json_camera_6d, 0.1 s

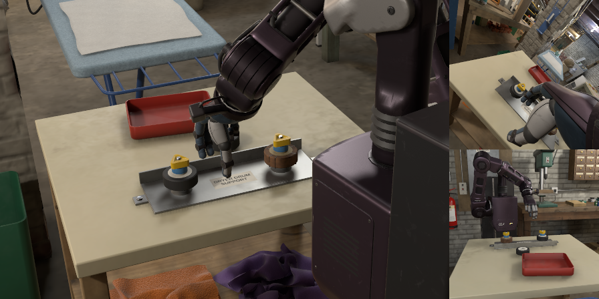R -12 15 1101, 4 88 48, -45 -41 80, 55, tips 13 6 105, 20 72 105, 5 74 105, -9 33 56, -18 33 50. Base. Camera 661, -5 -88 -48
{"arm": {"position": [-0.012, 0.015, 1.101], "rotation": [-0.894, 0.246, -0.375, -0.447, -0.409, 0.796], "gripper": 0.055, "thumb": [0.013, 0.006, 0.105], "index": [0.020, 0.072, 0.105], "middle": [0.005, 0.074, 0.105], "ring": [-0.009, 0.033, 0.056], "little": [-0.018, 0.033, 0.050]}, "base": [0.000, 0.000, 0.000]}

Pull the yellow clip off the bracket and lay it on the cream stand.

{"arm": {"position": [0.019, -0.007, 1.144], "rotation": [-0.908, 0.239, -0.344, -0.416, -0.420, 0.807], "gripper": 0.054, "thumb": [0.012, 0.006, 0.105], "index": [0.020, 0.073, 0.105], "middle": [0.005, 0.073, 0.105], "ring": [-0.009, 0.034, 0.056], "little": [-0.018, 0.033, 0.050]}, "base": [0.000, 0.000, 0.000]}
